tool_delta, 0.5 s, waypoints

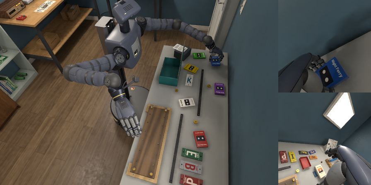R -78 723 361, 15 93 -33, 40 -36 -84, 96, tips 15 -12 123, 21 106 124, 4 106 125, -13 107 122, -28 104 102. L 573 1083 1128, 0 100 -1, -100 0 8, 65, tips 16 -7 125, 21 -87 125, 4 -87 125, -13 -87 122, -28 -84 109. Base. Camera 1135, -6 80 60, 100 8 0

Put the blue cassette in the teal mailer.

R500499500 L466563430500500524485t500479498i500512499m500507499r500502500
